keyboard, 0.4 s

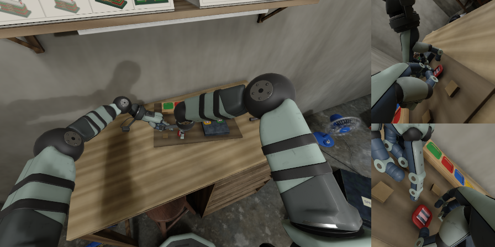R -15 561 448, -4 100 -5, 6 5 100, 27, tips 13 12 91, 13 67 91, 6 36 62, -9 34 55. L -113 548 451, 24 97 2, -97 24 -4, 0, tips 27 -65 79, 24 -93 102, 5 -34 54, -8 -32 49. Base. Head -8 48. Camera 590, 0 75 67, 100 0 0

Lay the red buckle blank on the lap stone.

R> a4 f12 i1 e1 l2 x1 L> a1
